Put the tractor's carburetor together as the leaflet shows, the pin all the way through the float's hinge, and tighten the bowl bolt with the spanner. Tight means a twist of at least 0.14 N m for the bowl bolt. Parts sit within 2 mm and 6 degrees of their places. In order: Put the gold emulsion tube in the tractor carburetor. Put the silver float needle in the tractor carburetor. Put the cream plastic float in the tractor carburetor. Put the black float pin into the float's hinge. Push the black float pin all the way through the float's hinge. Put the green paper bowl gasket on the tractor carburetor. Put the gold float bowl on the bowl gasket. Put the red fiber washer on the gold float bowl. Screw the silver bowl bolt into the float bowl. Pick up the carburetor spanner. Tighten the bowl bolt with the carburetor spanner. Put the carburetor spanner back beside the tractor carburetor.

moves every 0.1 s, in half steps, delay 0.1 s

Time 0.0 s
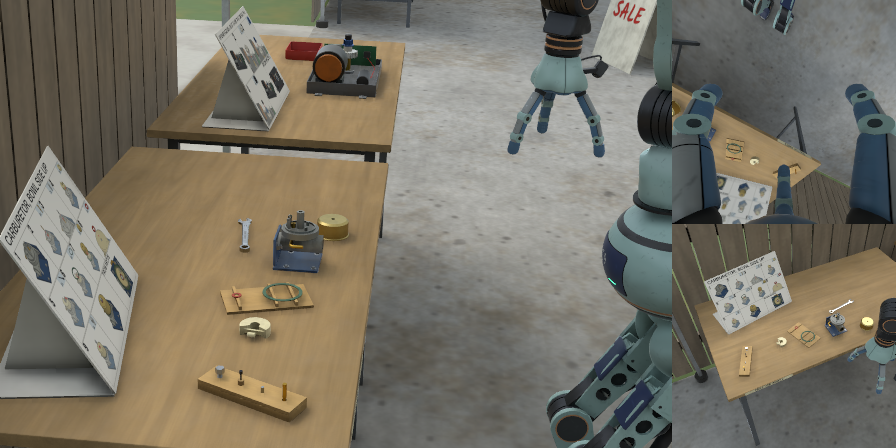C522 R599624661500600499500499400142t500418647i571541647m429541647e659535718

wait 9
Rt500501500i499500500m501500500
Rt500512500i490494500m510494500
R500498500
Rt500510499i491495499m509495499
Rt500507499i491495499m509495499
Rt500506500i490495500m510495500
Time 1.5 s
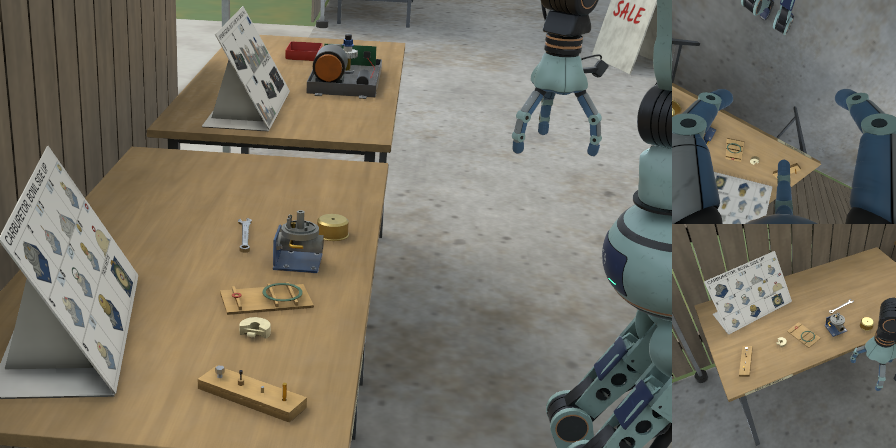C522 R599624661500600499500499400123t500430647i560535647m440535647e659535718

Rt500505500i490494500m510494500
Rt500506500i489494500m511494500
Rt500507500i490494500m510494500 B502500500
Rt500508500i490494499m510494499 B509502498
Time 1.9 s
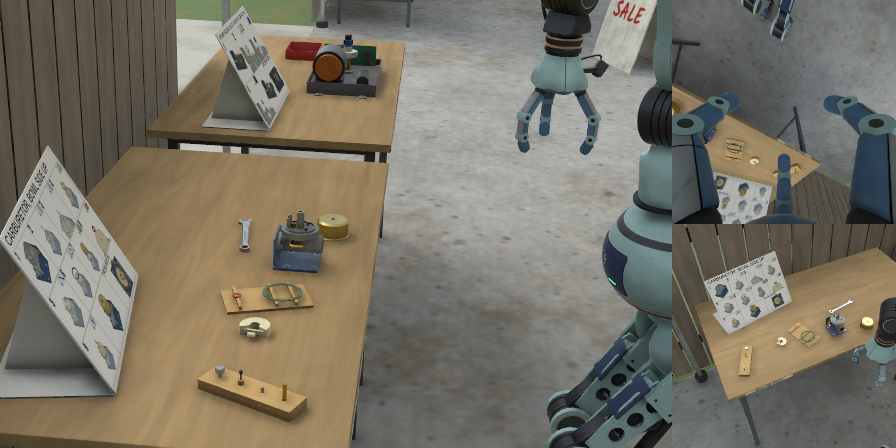C522 R599624661500600499500499400100t500438646i548528647m452528647e659535718

Rt500509500i490494495m510494495 B520505496
Rt500509500i490494491m510494491 B532508494
Rt500509500i488493488m512493488 B543511492
Rt500511495i489494491m510494491 B551512490
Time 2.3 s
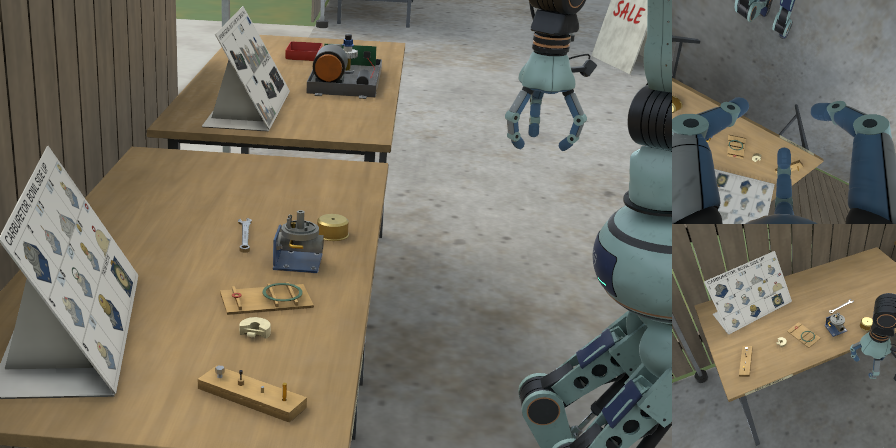C522 R591623660500600499499499400072t500449646i535520642m465520642e651535716

Rt500512492i490494495m510494495 B556513489
Rt500512489i492495498m509495498 B559514488
Rt500512490i490494499m511494499 B563515487
Rt500509494i495497500m505497500 B561514488
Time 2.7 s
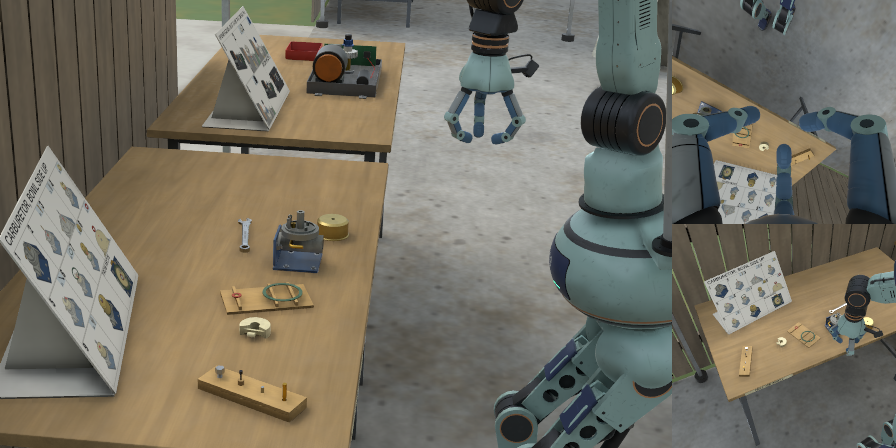C522 R564624657500600499495499400042t500464638i522513633m478513633e627535711

Rt500507498i496497500m504497500 B558514489
Rt500505500i497498500m502498500 B551512490
Rt500505500m502499500 B544510491
Rt500506500 B535508493
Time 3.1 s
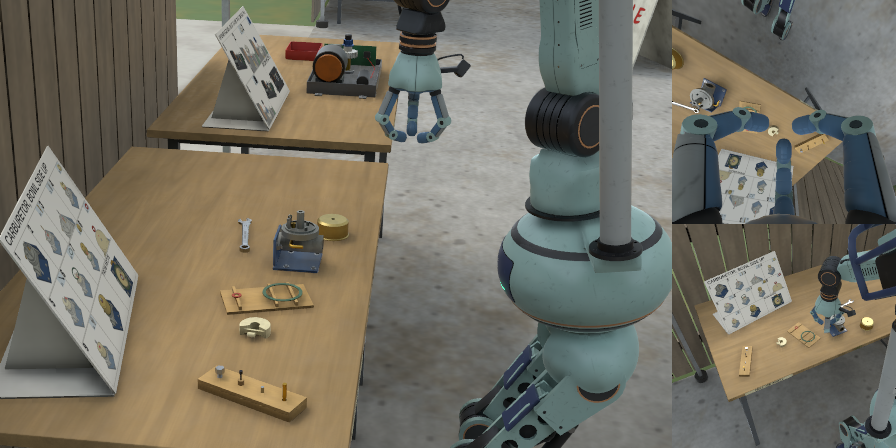C522 R536624654500600499492499400025t500474633i516509633m484509633e601535706

Rt500506500 B524506495
Rt500505500 B512503497
Rt500501499i498499499m503498499
Rt500503497i494497496m506496496
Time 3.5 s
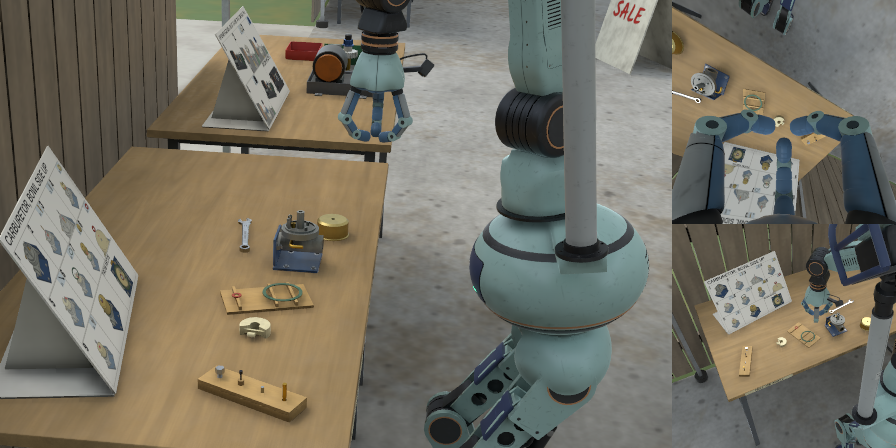C522 R523624653501600499490499400019t500481633i514508633m485508633e590535704

Rt500502500i500501500m499500500
Rm498501501
Ri503502502m497502502
hold
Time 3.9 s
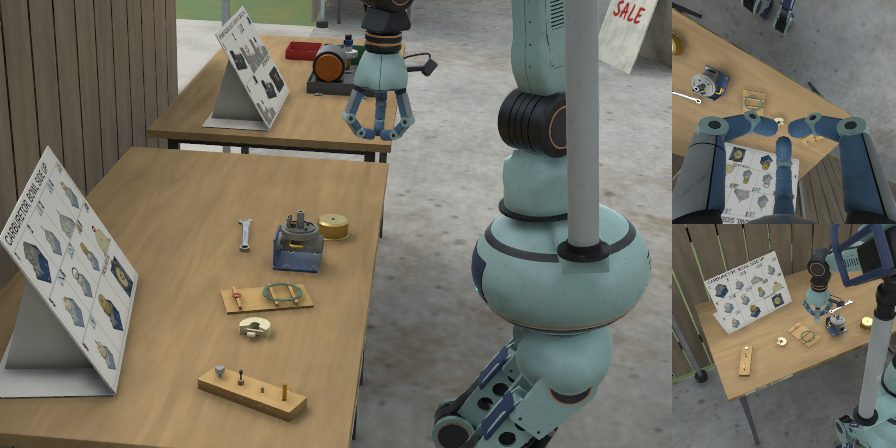C522 R524624654500600499490499400015t500484632i513508632m487507632e590535705

hold
R489514479500504500500
R479530455500508500500
R470542436500510500500
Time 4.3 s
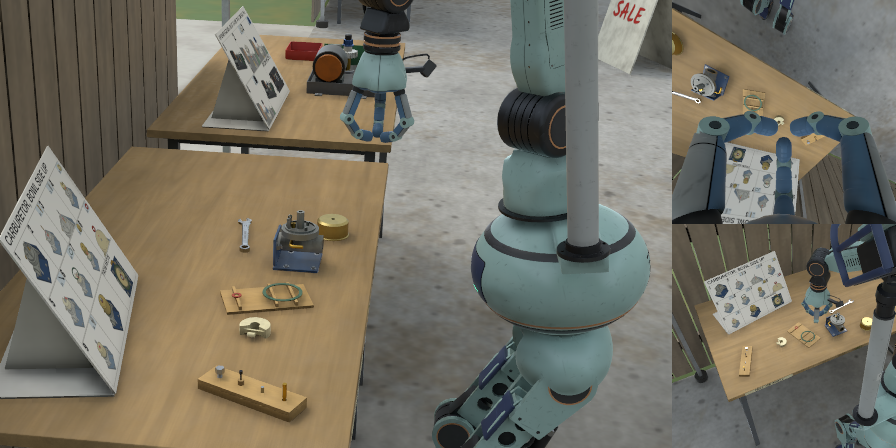C522 R524625652500600499489499401016t500484633i514508632m486508632e588535703

R465548426500510500500
R462552423499512501500
R462552423499512501500
R463552422499512501500
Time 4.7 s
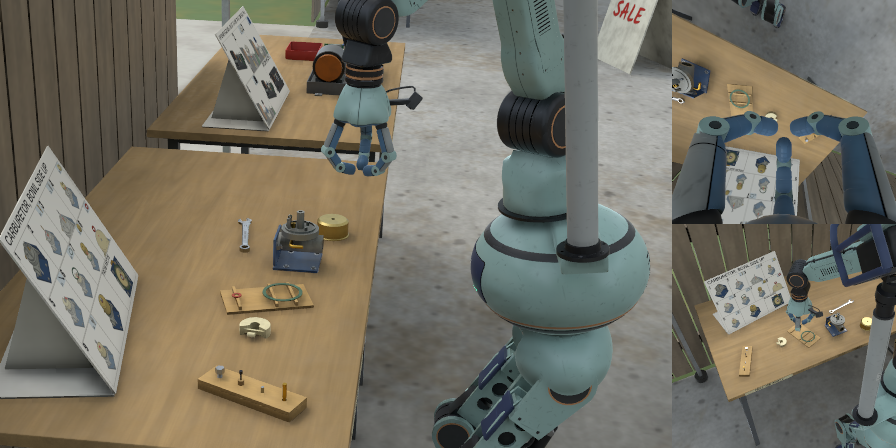C522 R516635637501600500481500402017t500484633i514508632m486508632e575539691

R462552421499512501500
R461552419499514501500
R462552421499514501500
R462554421499512501500
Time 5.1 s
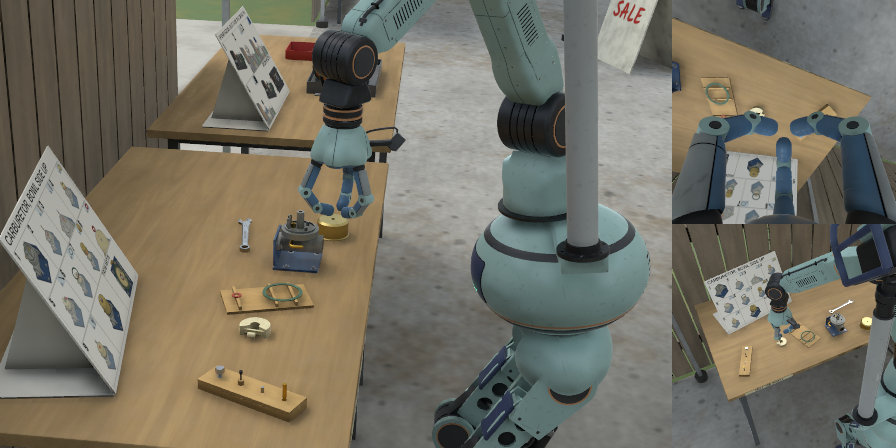C522 R508646619500600500471501404017t500484633i514508632m486508632e562547676

R462554421499512501500
R463552422499512501500
R462552421499514501500
R462554423497514503500
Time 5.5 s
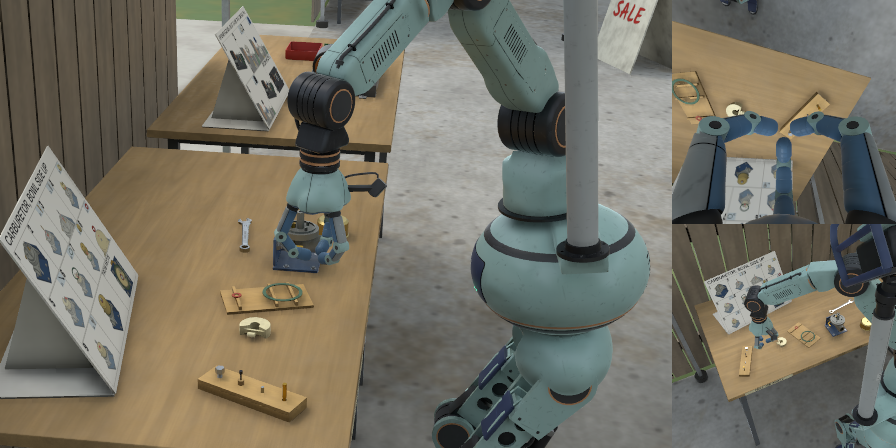C522 R500658602501600501463501407017t500484633i514508632m486508632e552560661

R464558425499512501500
R467562430499512501500
R471562440499512501500
R479556458497510503500
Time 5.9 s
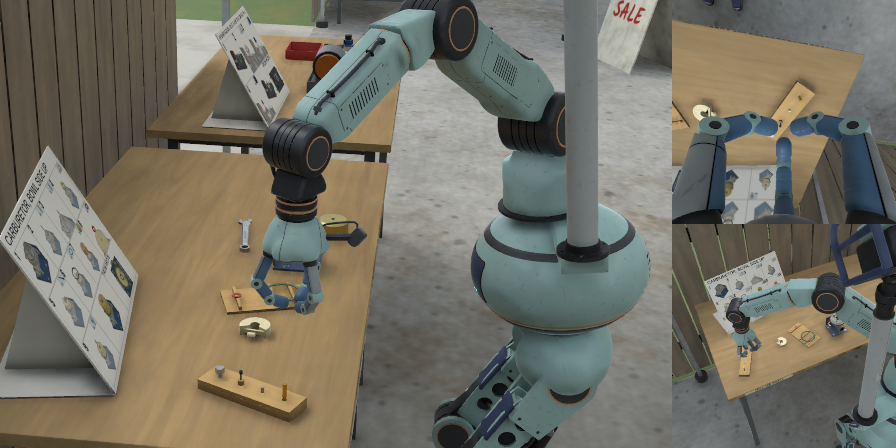C522 R493671585501600501454501411017t500484633i514508632m486508632e544578648

R488544478497506503500
R494524492
R499508499
hold
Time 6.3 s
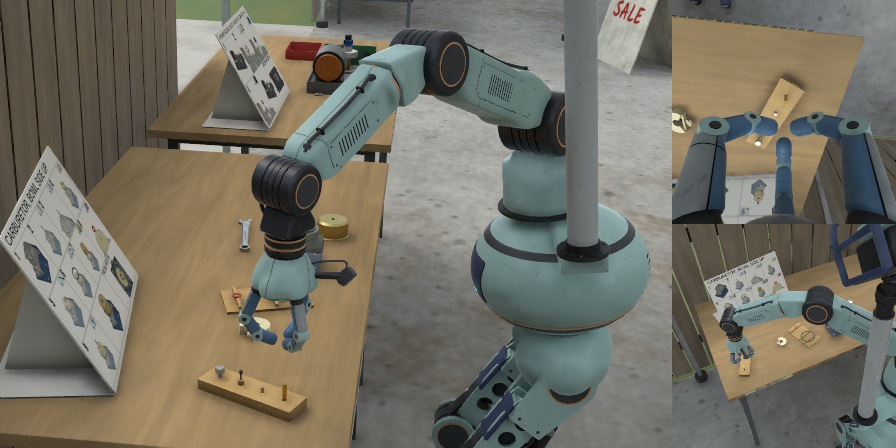C522 R490681579500600500449500414017t500484633i514508632m486508632e542588642

hold
R501522499
R503546497
R503556497
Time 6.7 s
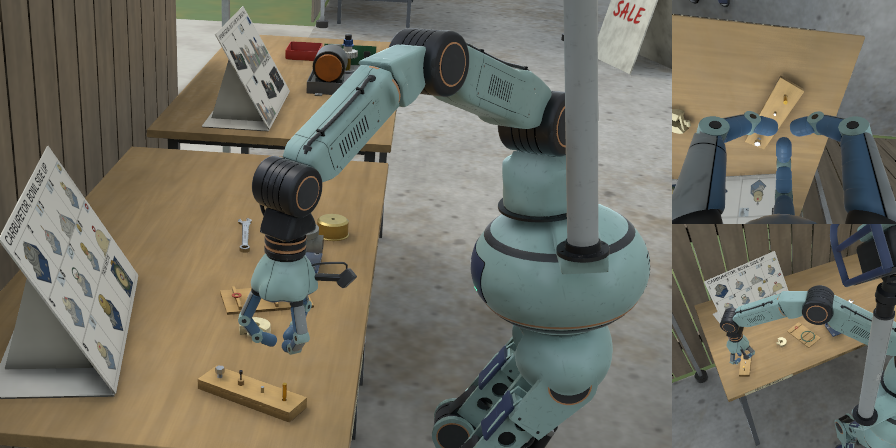C522 R490682579499600500449500414017t500484633i514508632m486508632e542588642

R503556497
R504550498
R504542498
R501534499
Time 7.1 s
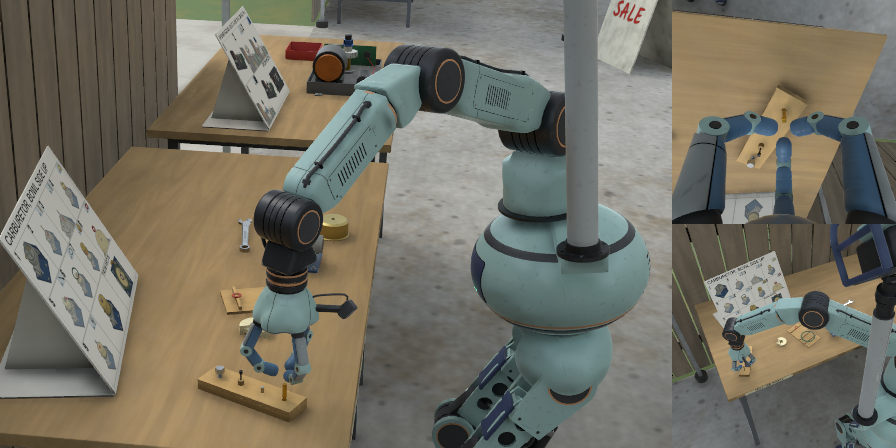C522 R491694579500600500449500414017t500484633i514508632m486508632e540594640

R500528500
R500516500
hold
hold
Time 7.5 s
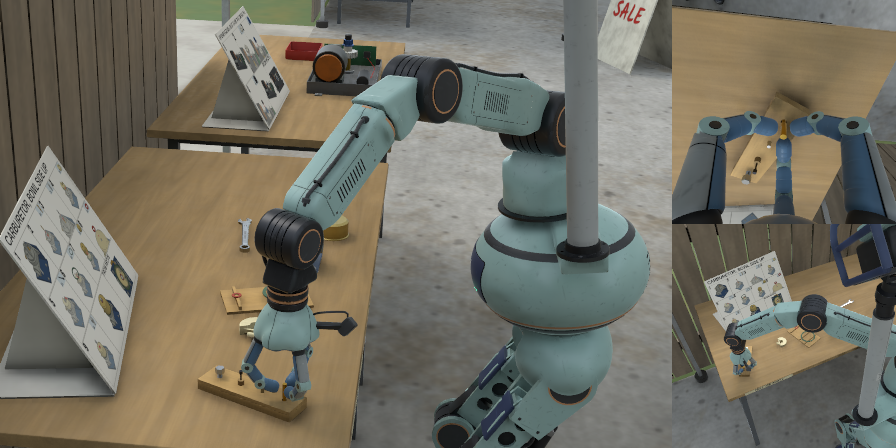C522 R491700579499600500449500414017t500484633i514508632m486508632e540598639

Rt500505500i496497500m504498500
hold
Rt500505500i496497500m504498500
Rt500505500i496498500m504498500
Rt500505500i496498500m504498500
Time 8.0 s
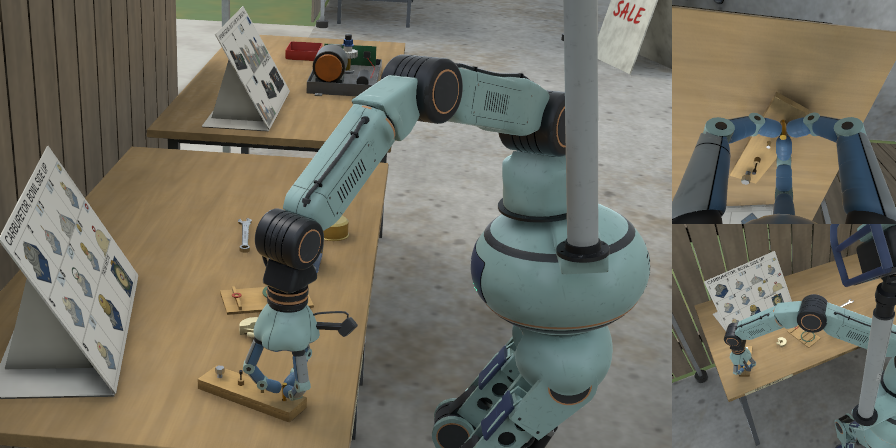C522 R491700578499600500449500414008t500489633i510506633m489506633e540598639

Rt500500499i498499500m502499500
Rt500501498i497498497m503498497
Rt500503497i495497495m505497495
hold
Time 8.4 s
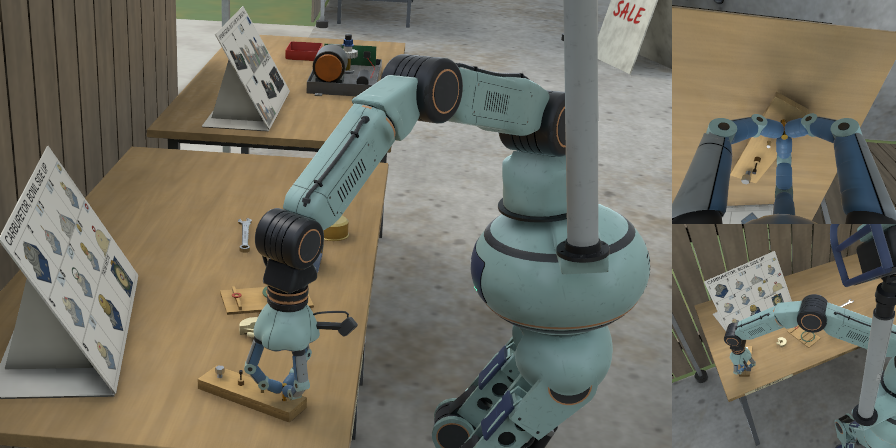C522 R491700578499600500449500414004t500490633i509505633m491505633e540598639

hold
R499484501
R499470507
R501464528
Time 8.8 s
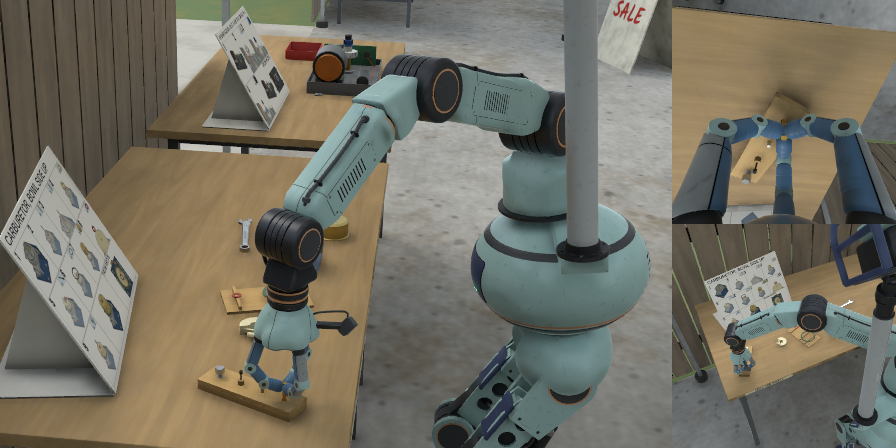C522 R491699579499600500449500414003t500491632i508504632m491505632e540597639

R502462554501502499500
R500462579
R500466593499502499500
R502470600
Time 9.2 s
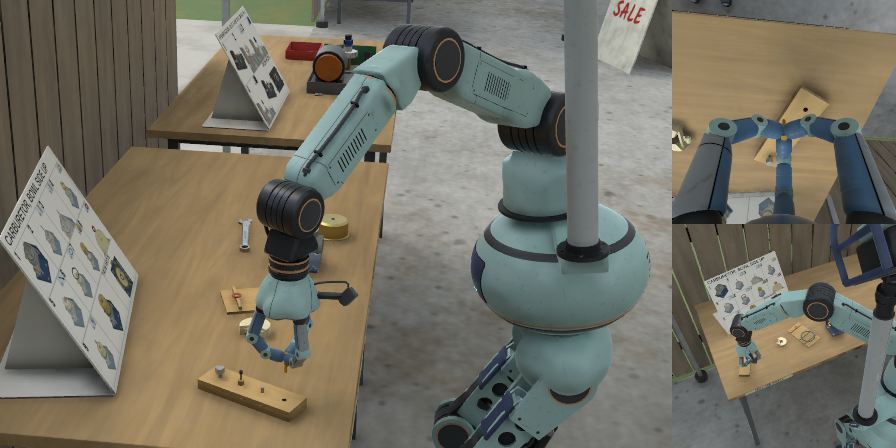C522 R491691589499600500449500414003t500491632i508504632m491505632e540585646

R501472602501502499500
R500474599
R501476602503502500500
R501478602
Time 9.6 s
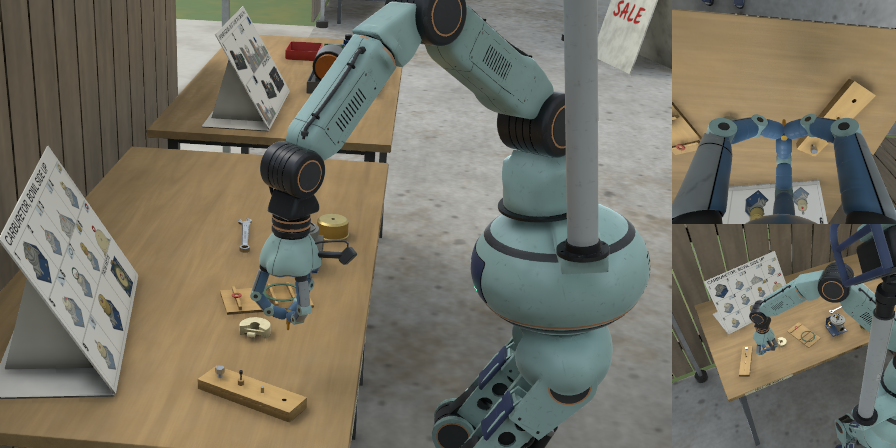C522 R491685611500600499448499415003t500491632i508504632m491505632e541570660

R501478602501502499500
R501476602
R499476603501502499500
R501478602
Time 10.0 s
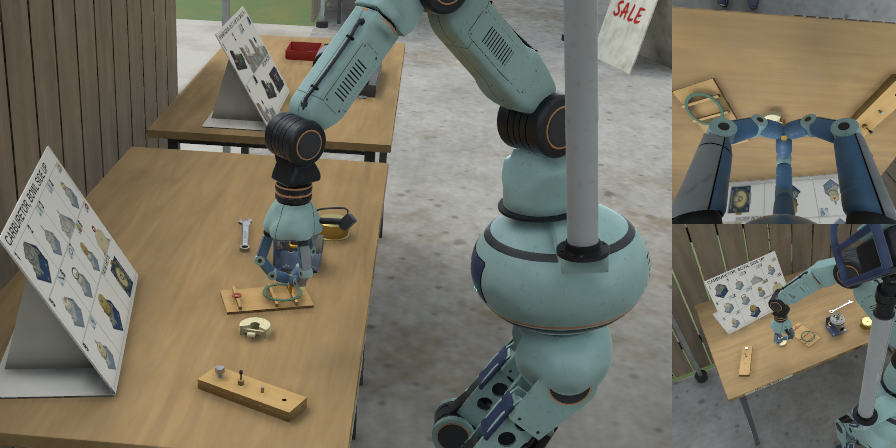C522 R490680634500600499446499416003t500491632i508504632m491505632e544560673

R502478600501502499500
R500478599
R501476602503502500500
R500476599
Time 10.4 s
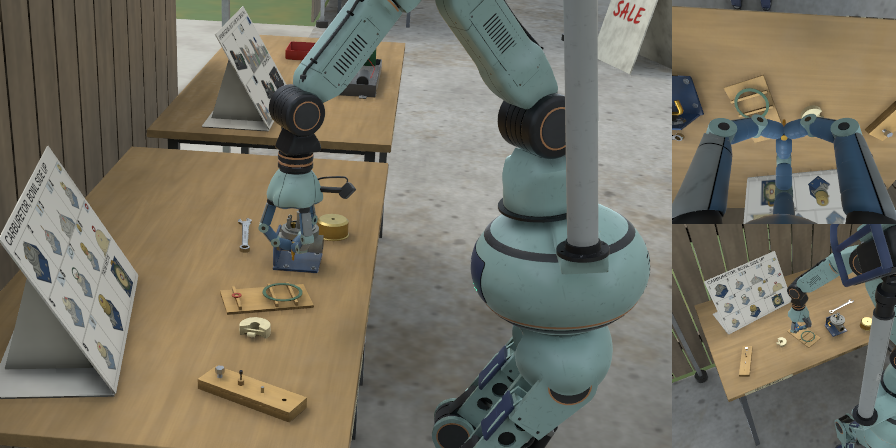C522 R490675657500600499445499416003t500491632i508504632m491505632e548553685

R499478600501502499500
R501478602501504499500
R501478602
R501480602
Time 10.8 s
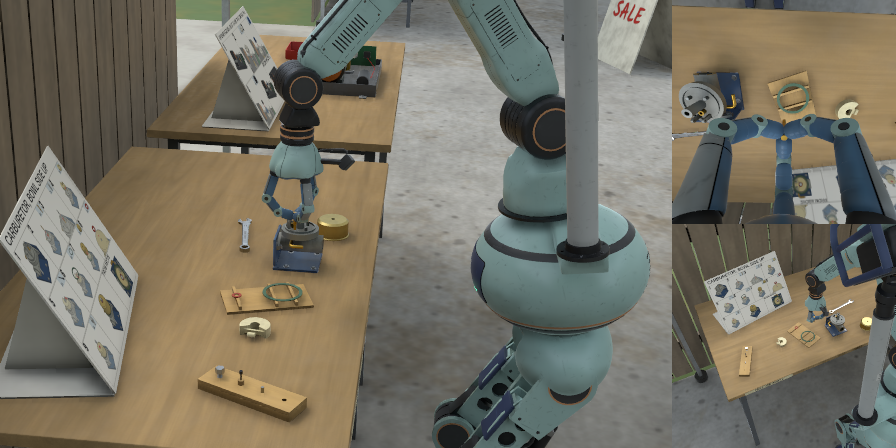C522 R490670679500600499444500417003t500491632i508504632m491505632e552548695

R499482600501502501500
R500488599
R500496593501502499500
R500508571
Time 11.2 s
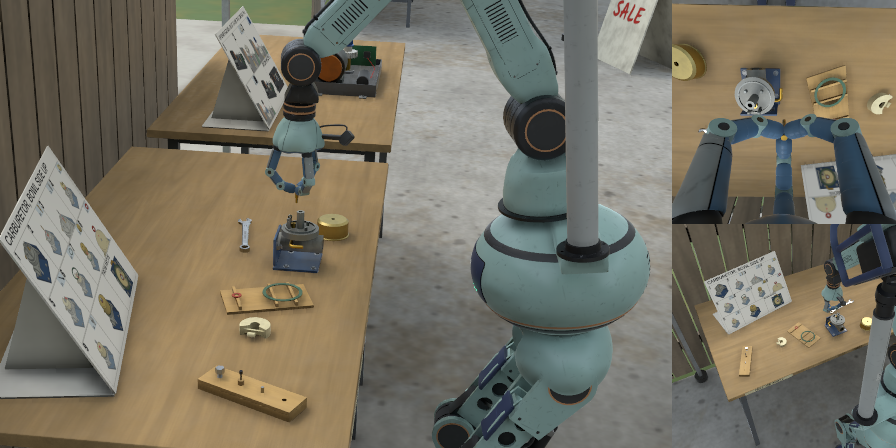C522 R490666701499600499443499418003t500491632i508504632m491505632e556546703

R499518545
R499514521
hold
hold
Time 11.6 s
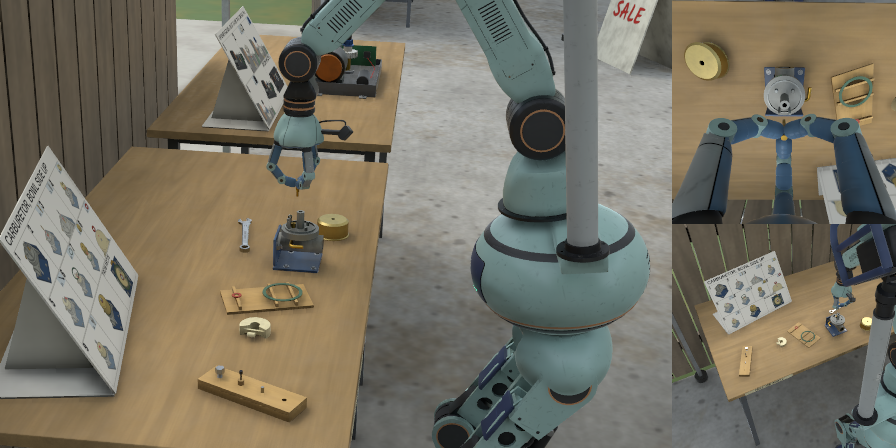C522 R490668713500600499442500418003t500491632i508504632m491505632e554547707

hold
hold
R504514498
R508526497
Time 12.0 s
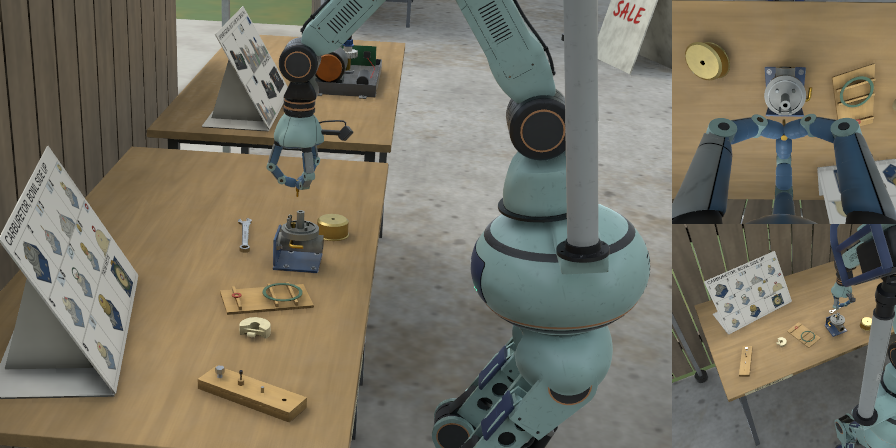C522 R490668713500600500442500418003t500491632i508504632m491505632e554547707

R507528496
R504524496
R504514498
hold
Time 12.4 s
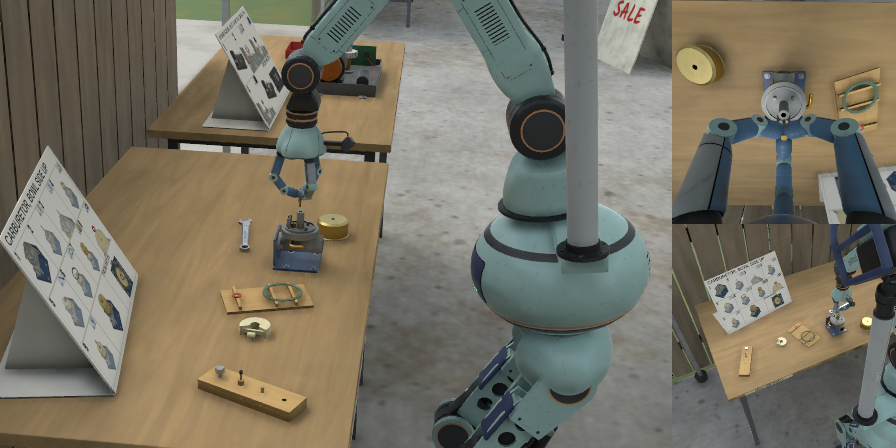C522 R491674712500600500442500418003t500491632i508504632m491505632e551549707

hold
R500500500
R500502500
R500506500
R500508500
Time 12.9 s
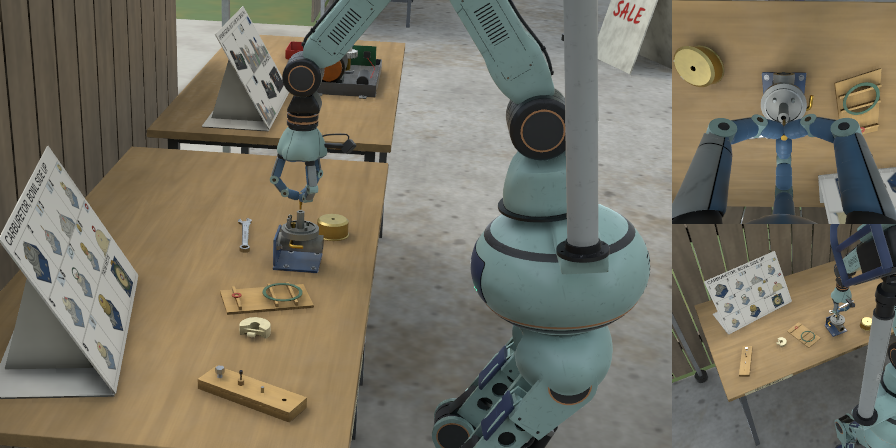C522 R492675712500600500442500418003t500491632i508504632m491505632e551549707

R500510500
R500510500
R499508499
R500508500
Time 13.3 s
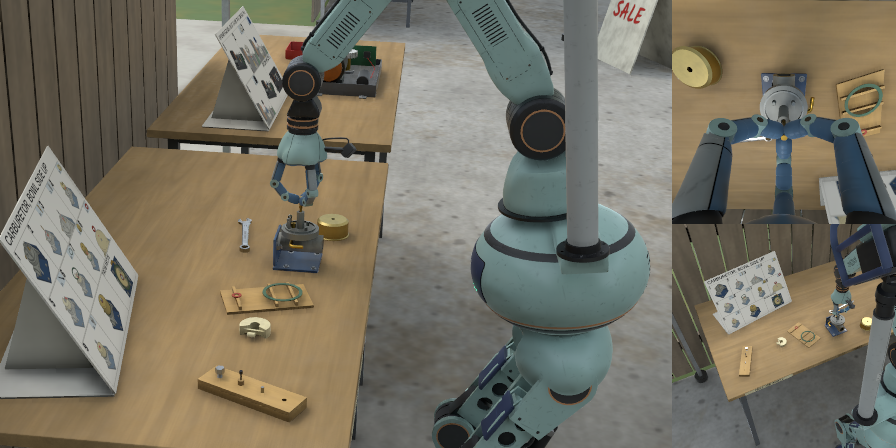C522 R492677712500600500442500418003t500491632i508504632m491505632e550550707

R500510500
R500510500
R500510500t500504497i496498498m504497497
R500500500
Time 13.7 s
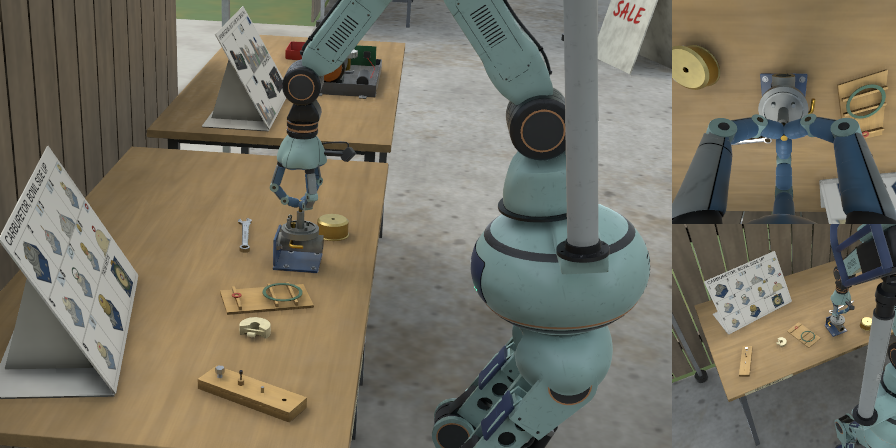C522 R491679712500600500442500418003t500491632i508504631m492505631e549551707

hold
hold
hold
hold
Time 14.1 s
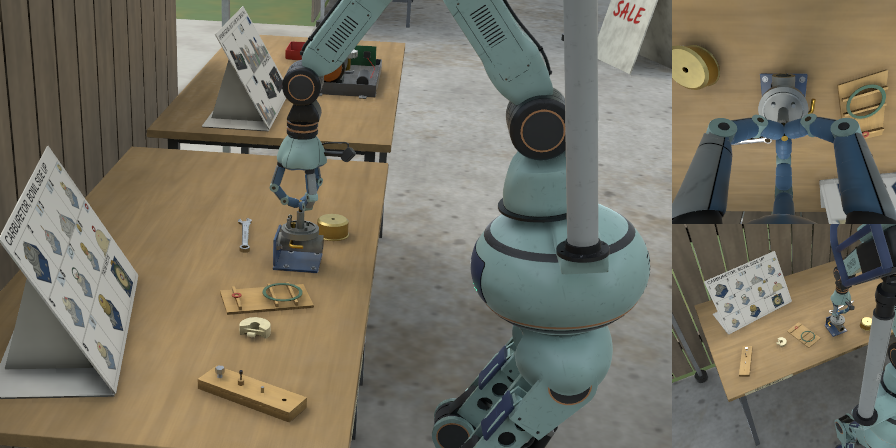C522 R491679712500600500442500418003t500491631i508504632m491505632e549551707

hold
Rt500502499i497498498m503498499
Rt500501499i499499499m501499499
Rt500499500i501500500m499500500
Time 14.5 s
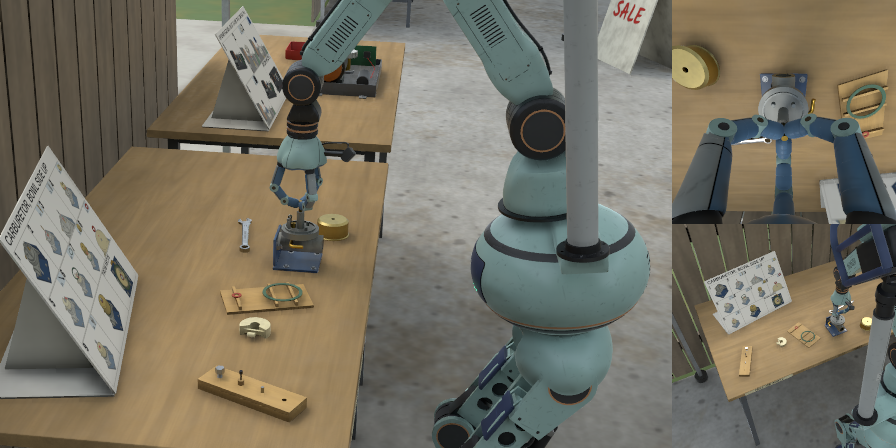C522 R491679712500600500442500418003t500491632i508504632m491505632e549551707

Rt500497500i503502500m498501500
Rt500496500i503502500m497502500
hold
Rt500498500i502501500
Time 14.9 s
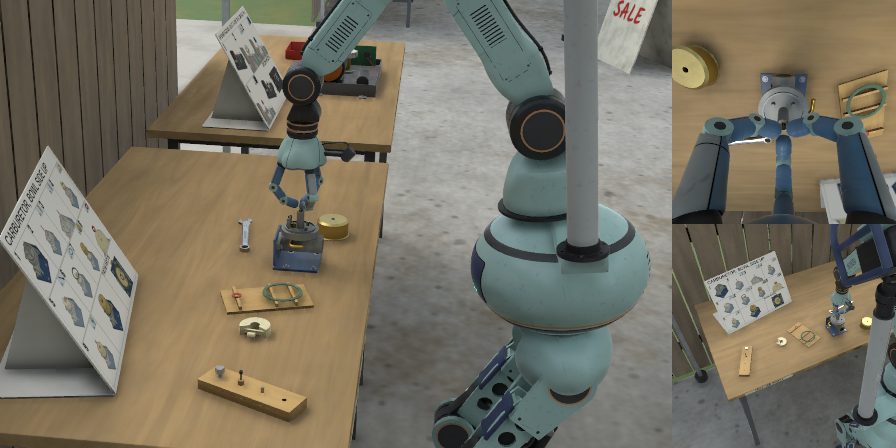C522 R491679712500600500442500418010t500488632i511506632m489506632e549551707

Rt500498500i501501500
Ri501501500
hold
hold
Rt500500501
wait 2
R500480489t500499500i501501500m499501500
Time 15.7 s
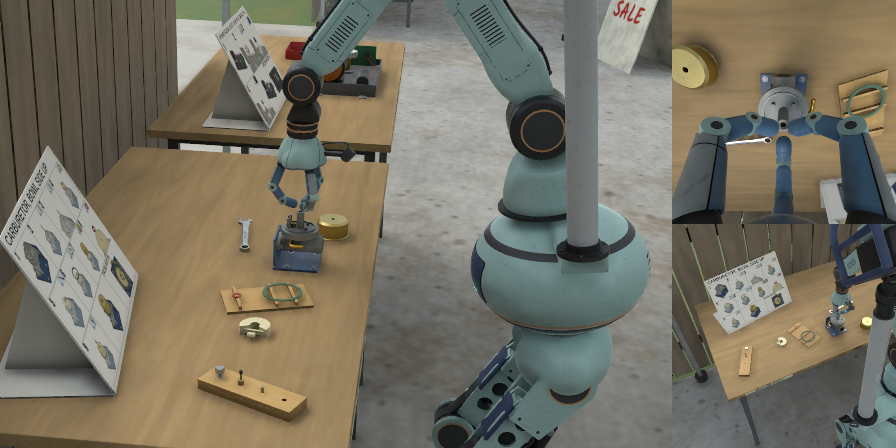C522 R491679712500600500442500418013t500485633i513507632m488507632e549551707

R498462473
R495468441
R491486413500498500500
R490500400
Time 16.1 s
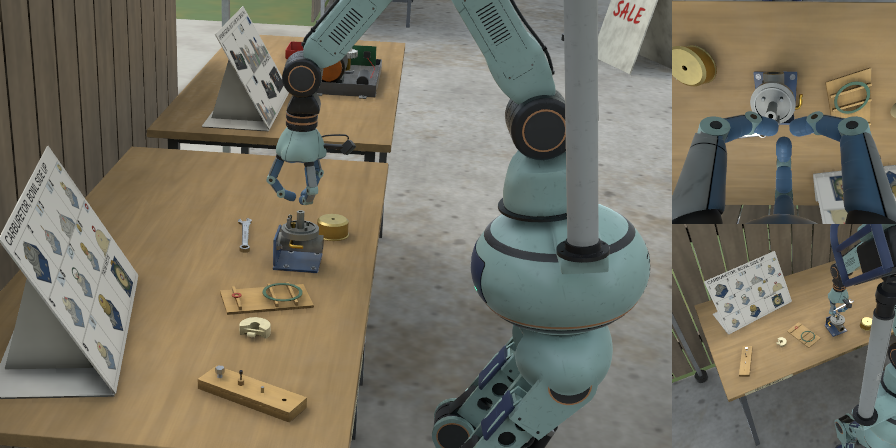C522 R491673705500600500442500418015t500484633i514508632m487508632e552548704

R491506398
R491508398499498501500
R489510397
R491510398
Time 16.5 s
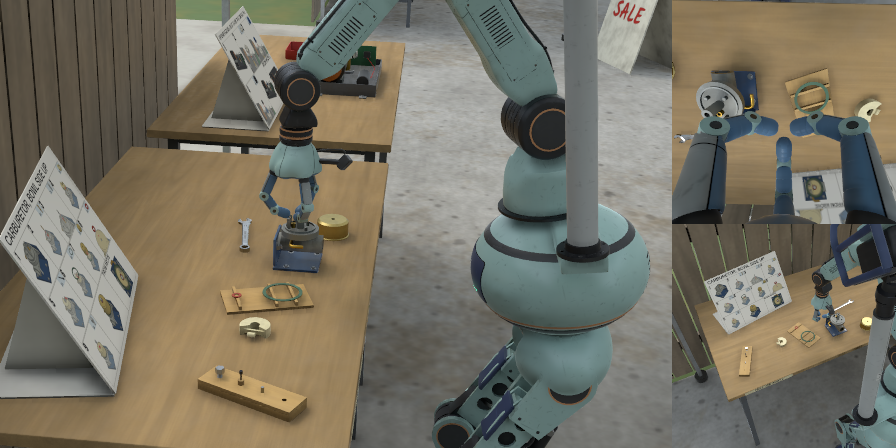C522 R489674683500600501443500418016t500484633i514508632m487508632e550550696

R489510397499498499500
R490510400
R491512398499498501500
R490512400499498501500
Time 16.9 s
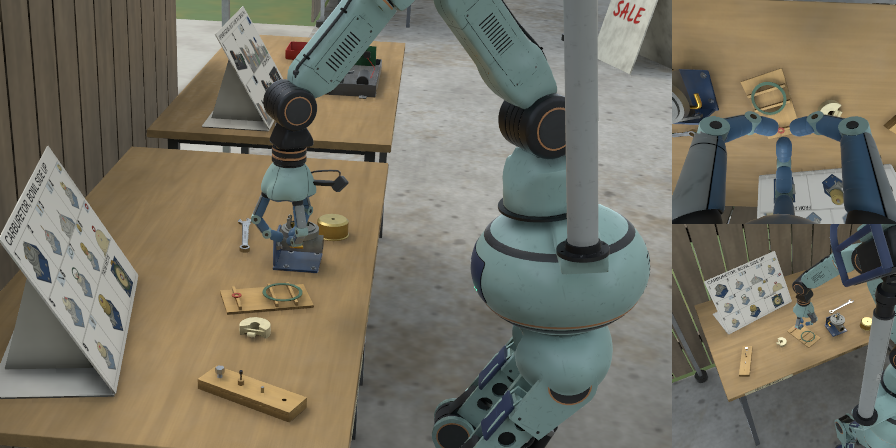C522 R487676660500600501444501417016t500484633i514508632m487508632e546554686

R489510397
R490510400497498500500
R491512398497496500500
R492512400
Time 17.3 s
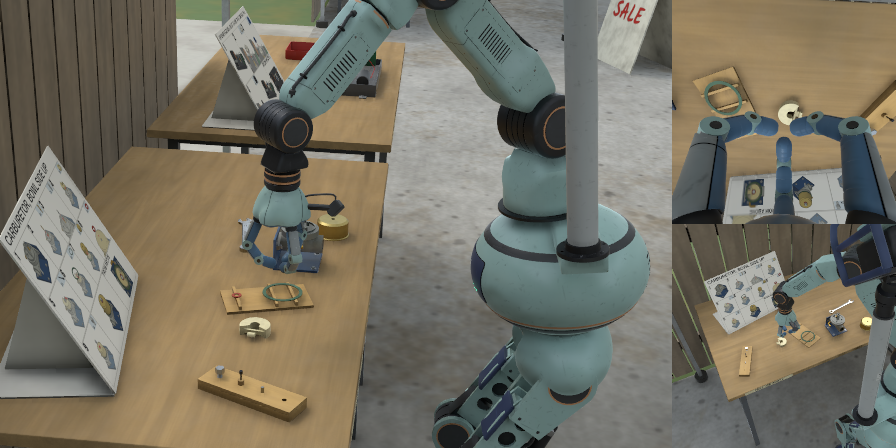C522 R485678637500600501446500416016t500484633i514508632m487508632e542561675

R491510398
R488510399499498501500
R490512400
R491516401499498501500
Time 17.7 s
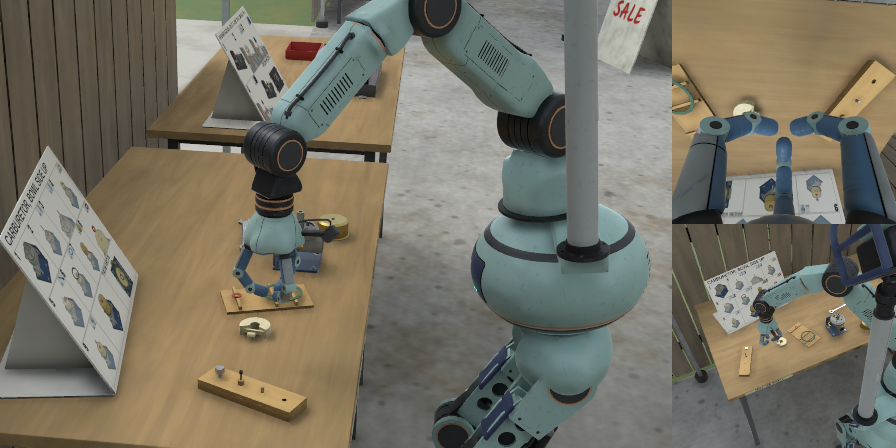C522 R484681615500600500447501415016t500484633i514508632m487508632e539571662

R491520398
R490526403
R490530414499498501500
R494536439
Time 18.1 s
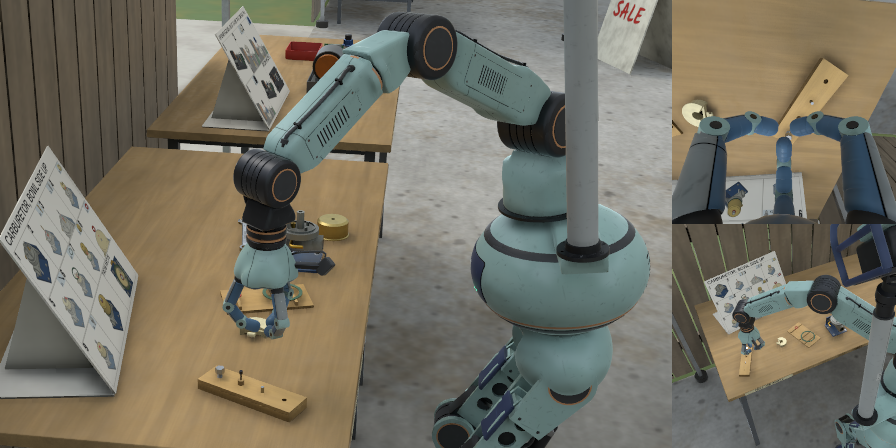C522 R482685593500600501448501415016t500484633i514508632m487508632e537586649

R496536463
R498522484
hold
hold
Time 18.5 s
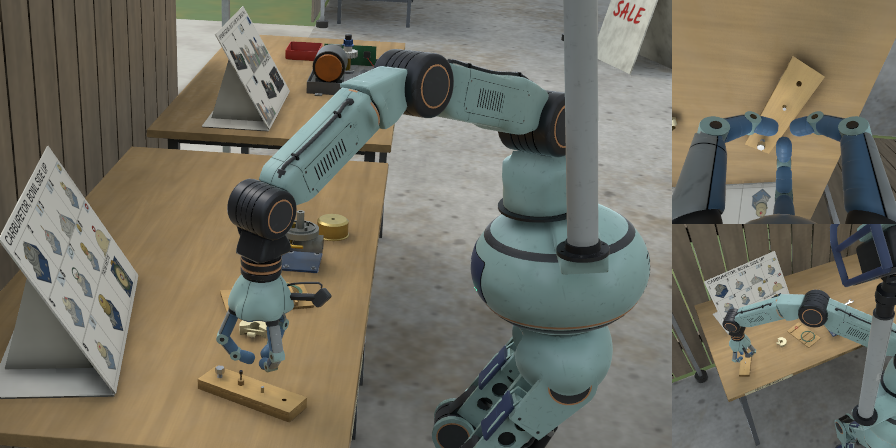C522 R481692584500600500449500414016t500484633i514508632m487508632e536597643

hold
hold
R499520499
R499538499
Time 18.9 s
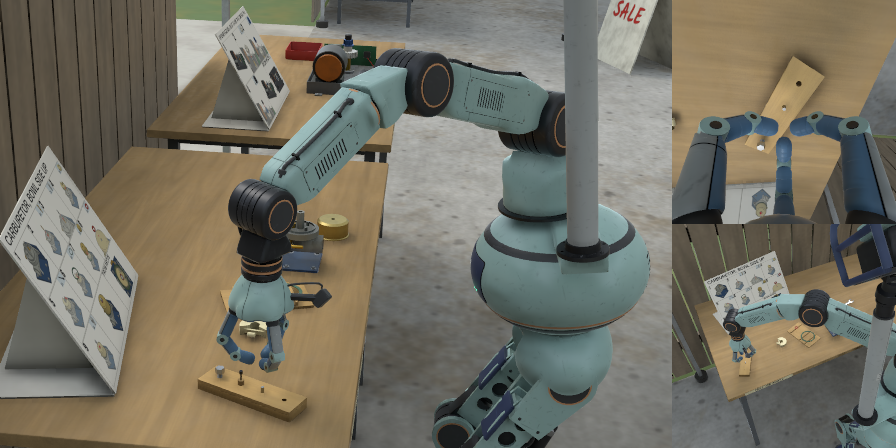C522 R481692584499600500449500414016t500484633i514508632m487508632e536596643

R500542500
R500536500
R500532500
R500524500
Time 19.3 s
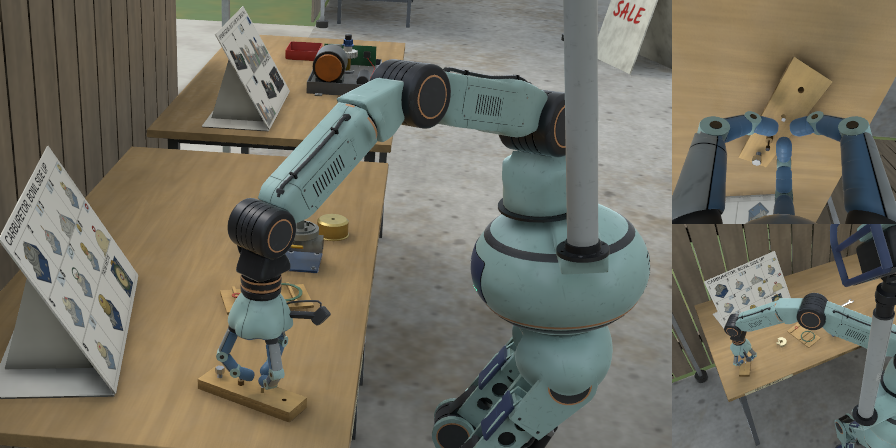C522 R481700584500600500449500414016t500484633i514508632m487508632e535601642

R500512500
hold
hold
hold
R500502500
